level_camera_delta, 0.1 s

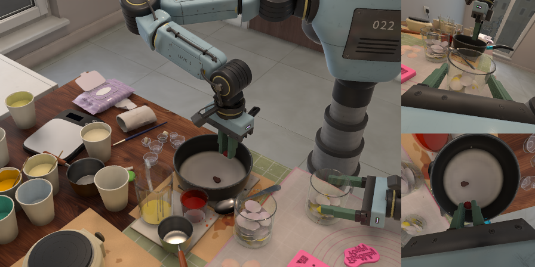R 66 753 827, 0 100 0, -72 0 69, 17. L 299 784 712, -91 17 37, 37 0 93, 89. Camera 849, 0 65 76, 100 0 0

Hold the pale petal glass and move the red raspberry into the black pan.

R492530504500500500496 L500500500500500500496
